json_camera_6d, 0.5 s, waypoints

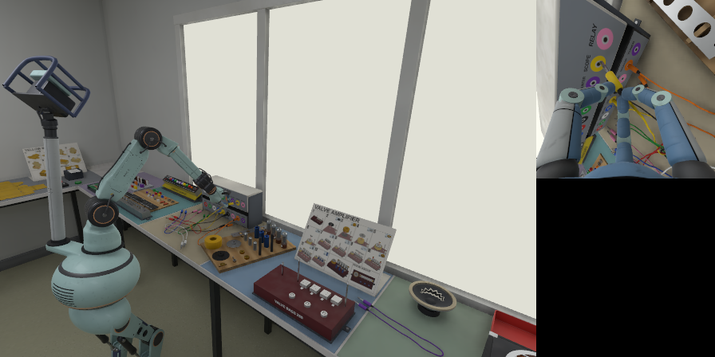R -249 154 1730, 40 58 72, -59 76 -28, 9, tips 0 -26 146, 6 -1 142, -6 -1 142. Base. Camera 857, 2 -95 -31
{"arm": {"position": [-0.249, 0.154, 1.730], "rotation": [0.702, 0.312, -0.640, -0.591, 0.756, -0.281], "gripper": 0.009, "thumb": [0.000, -0.026, 0.146], "index": [0.006, -0.001, 0.142], "middle": [-0.006, -0.001, 0.142]}, "base": [0.000, 0.000, 0.000]}

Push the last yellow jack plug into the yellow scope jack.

{"arm": {"position": [-0.243, 0.164, 1.736], "rotation": [0.749, 0.297, -0.592, -0.553, 0.773, -0.312], "gripper": 0.012, "thumb": [0.000, -0.025, 0.147], "index": [-0.008, -0.002, 0.134], "middle": [0.008, -0.002, 0.134]}, "base": [0.000, 0.000, 0.000]}
